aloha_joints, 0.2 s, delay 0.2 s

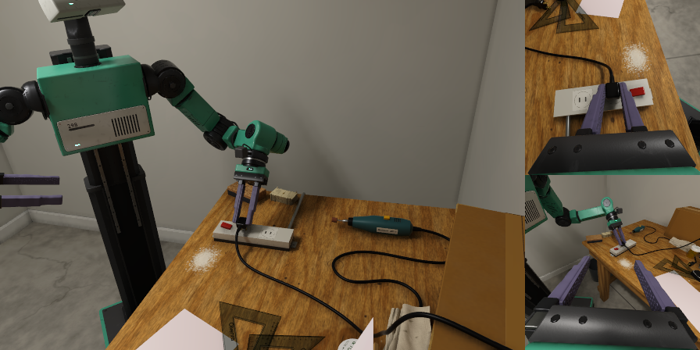R joints 12 52 -3 98 -56 88 -72, 393 -145 243, -2 95 -31, 100 1 -3, 80. L joints -8 34 19 104 -109 79 -55, 451 236 61, 46 -51 -73, -74 -67 0, 25. Torso joints 791. Camera 1202 -70 602, -80 39 -46, 47 88 -6
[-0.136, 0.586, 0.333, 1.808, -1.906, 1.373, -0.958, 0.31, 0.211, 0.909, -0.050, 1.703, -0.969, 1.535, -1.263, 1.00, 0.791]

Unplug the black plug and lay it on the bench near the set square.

[-0.122, 0.608, 0.343, 1.835, -1.893, 1.400, -0.920, 0.19, 0.210, 0.910, -0.049, 1.704, -0.969, 1.535, -1.263, 1.00, 0.791]
